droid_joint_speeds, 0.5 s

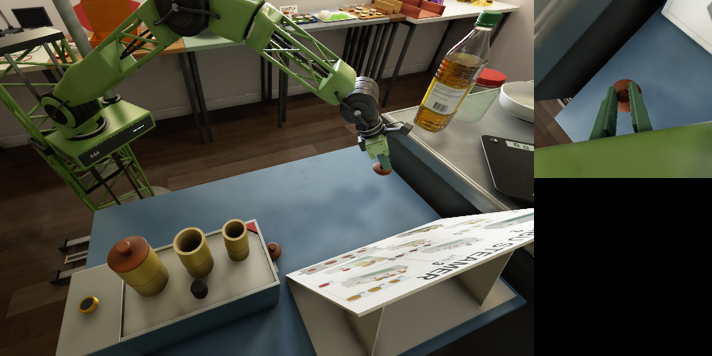R joints -16 55 64 4 27 -7, 1163 324 994, 52 18 -83, 33 -94 0, 18. Torso joints 652. Base. Camera 1141 -322 1508, -37 58 -72, 85 53 -1

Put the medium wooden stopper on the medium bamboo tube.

[0.15, -0.26, 0.43, -0.01, -0.17, 0.02, 1.00, 0.000, 0.000, 0.000, 0.000]
